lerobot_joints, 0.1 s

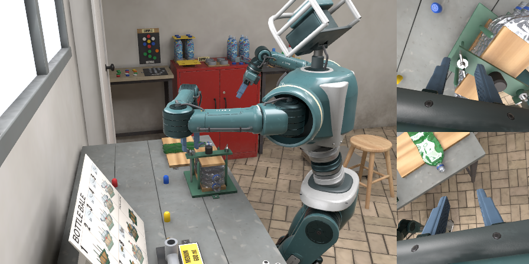R joints 42 79 -24 121 -96 83 16, 437 -343 248, 45 16 -88, 35 -94 1, 44. L joints 91 36 -90 105 -89 90 37, 438 120 160, 0 0 -100, -53 -85 0, 40. Torso joints 440. Base. Camera -228 1258 728, 45 -82 -36, -88 -48 -2
{"right_j1.pos": 42.3, "right_j2.pos": 79.0, "right_j3.pos": -24.5, "right_j4.pos": 121.0, "right_j5.pos": -96.2, "right_j6.pos": 82.8, "right_j7.pos": 15.9, "right_grip.pos": 40, "left_j1.pos": 90.8, "left_j2.pos": 35.8, "left_j3.pos": -90.5, "left_j4.pos": 105.3, "left_j5.pos": -89.5, "left_j6.pos": 89.6, "left_j7.pos": 37.2, "left_grip.pos": 36, "t1.pos": 440.2, "forward.pos": 0.0, "left.pos": 0.0, "turn_left.pos": 0.0}

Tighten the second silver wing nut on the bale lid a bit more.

{"right_j1.pos": 42.3, "right_j2.pos": 79.0, "right_j3.pos": -24.5, "right_j4.pos": 121.0, "right_j5.pos": -96.1, "right_j6.pos": 82.8, "right_j7.pos": 15.9, "right_grip.pos": 40, "left_j1.pos": 89.4, "left_j2.pos": 35.9, "left_j3.pos": -91.3, "left_j4.pos": 105.3, "left_j5.pos": -91.0, "left_j6.pos": 88.3, "left_j7.pos": 37.2, "left_grip.pos": 36, "t1.pos": 440.2, "forward.pos": 0.1, "left.pos": -0.1, "turn_left.pos": 0.0}
